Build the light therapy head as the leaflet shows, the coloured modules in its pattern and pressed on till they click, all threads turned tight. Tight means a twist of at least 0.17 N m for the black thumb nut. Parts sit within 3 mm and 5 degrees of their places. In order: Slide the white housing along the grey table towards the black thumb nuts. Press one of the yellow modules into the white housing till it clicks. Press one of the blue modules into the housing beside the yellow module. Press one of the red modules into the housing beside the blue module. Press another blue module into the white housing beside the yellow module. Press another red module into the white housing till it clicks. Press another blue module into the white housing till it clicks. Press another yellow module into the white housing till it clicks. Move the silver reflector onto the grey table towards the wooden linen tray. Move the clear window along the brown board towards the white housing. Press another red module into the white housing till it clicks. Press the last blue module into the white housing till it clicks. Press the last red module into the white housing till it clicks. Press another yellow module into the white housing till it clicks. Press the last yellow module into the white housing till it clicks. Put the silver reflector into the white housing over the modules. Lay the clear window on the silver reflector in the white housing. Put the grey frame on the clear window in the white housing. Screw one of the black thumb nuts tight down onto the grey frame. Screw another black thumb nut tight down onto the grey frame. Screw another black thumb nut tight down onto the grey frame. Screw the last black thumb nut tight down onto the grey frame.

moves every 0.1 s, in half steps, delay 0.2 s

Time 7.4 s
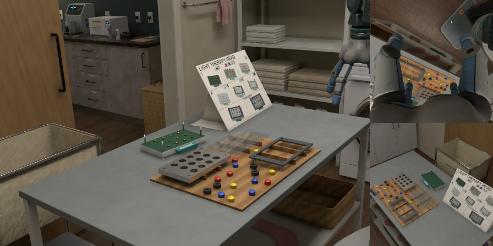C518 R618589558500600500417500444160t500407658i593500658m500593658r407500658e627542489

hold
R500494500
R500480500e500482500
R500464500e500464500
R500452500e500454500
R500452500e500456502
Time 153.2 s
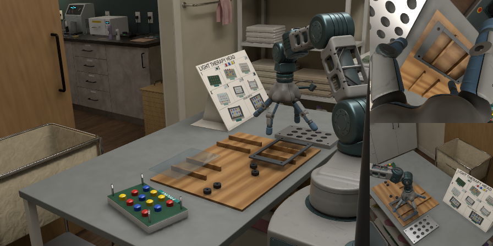C518 R584633628500600499426499433146t500417658i624500638m500582658r376500638e597543561

R591502583502488498500
R579504573502488498500
R561508557502490498500
R540516539
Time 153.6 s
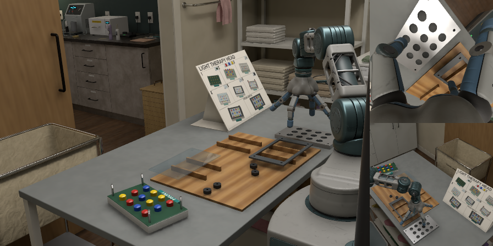C518 R604634646499600499432499426146t500417658i624500638m500582658r376500638e604554574

R520516524
R508510510
R500502502
R498500500500500500500
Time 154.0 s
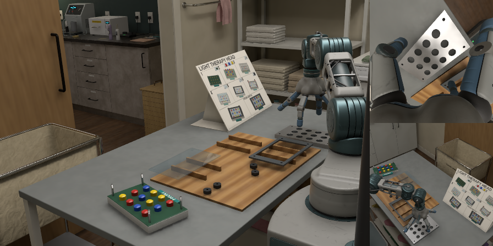C518 R612636653500600500435500424146t500417658i624500638m500582658r376500638e607563582

hold
hold
R500516500
R500534500
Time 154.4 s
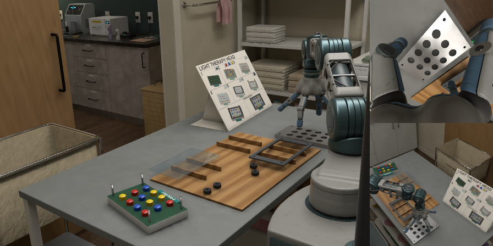C518 R612637653500600500435500424146t500417658i624500638m500582658r376500638e607564582

R500540502
R500536500500502500500
R498542500
R500552500e506520503
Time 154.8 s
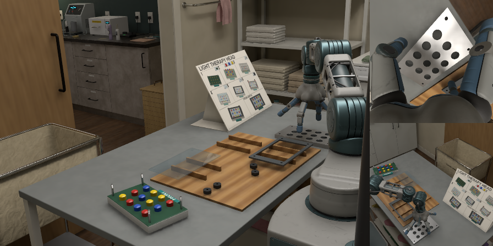C518 R612643654500600500435500424146t500417658i624500638m500582658r376500638e607565583

R500548500e506520503
R500532500e504514503
R498516500
R498506500
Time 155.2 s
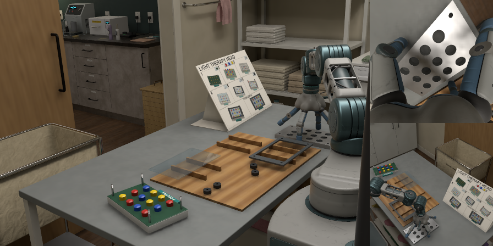C518 R613653653500600500434500425146t500417658i624500638m500582658r376500638e608569584

hold
Rt500505500m500495500
Rt500511500m500489500
Rt500511500m500489500
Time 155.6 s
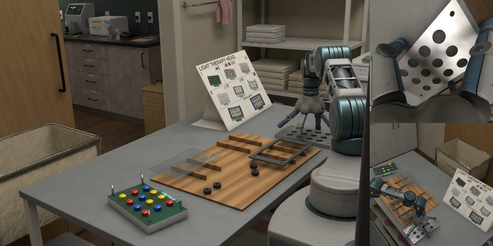C518 R612654653500600500434500425146t500418658i624500638m500582658r376500638e608570584

Rt500511500m500489500
Rt500498500m500495500
Rt500504500i499500501m500491501r501500501
Rt500511501i496500504m500481501r504500504
Rt500519500i493500506m500475500r507500506
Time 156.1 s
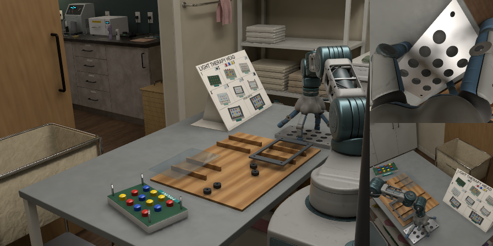C518 R612654653500600500434500425127t500428658i624500638m500573657r376500638e608570584

Ri493500506m500475500r507500506
Rt500519500i493500505m500473499r507500505
Rt500518500i493500505r507500505
Ri493500505r507500505
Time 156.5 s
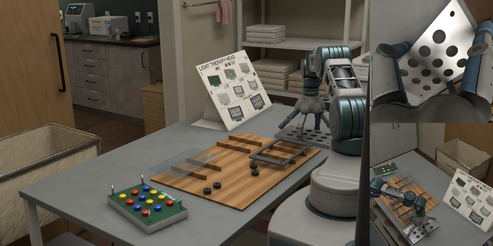C518 R612654653500600500434500425124t500429658i618500643m500572658r382500643e608570584

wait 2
R498470498i493500505r507500505
R491440492500502500500
R462420471502504500500
R432422446500504500500
